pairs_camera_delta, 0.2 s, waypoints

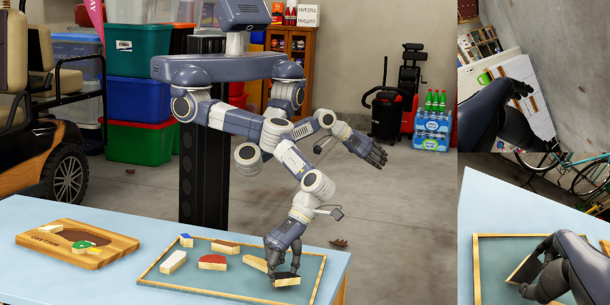R 133 301 1473, -3 97 25, -82 12 -56, 32, tips 15 14 124, 15 79 126, 6 44 69, -10 41 61, -21 40 55. L 499 19 2136, 52 33 78, -62 -48 62, 96, tips 15 12 123, 21 -106 124, 4 -106 125, -13 -107 122, -28 -104 102. Base. Camera 706, 3 -97 -25

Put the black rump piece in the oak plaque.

R: position x=-17 y=-22 z=+2 rotation rx=+0.1 ry=-1.0 rz=-0.2 grip=-15 thumb thumb_x=+1 thumb_y=+13 thumb_z=-2 index index_x=+1 index_y=-14 index_z=-2 middle middle_x=+0 middle_y=+0 middle_z=-2 ring ring_x=+0 ring_y=+0 ring_z=-2 little little_x=+0 little_y=+0 little_z=-2 | L: position x=+0 y=+0 z=+0 | base forward=+0 left=+0 turn_left=+0.0
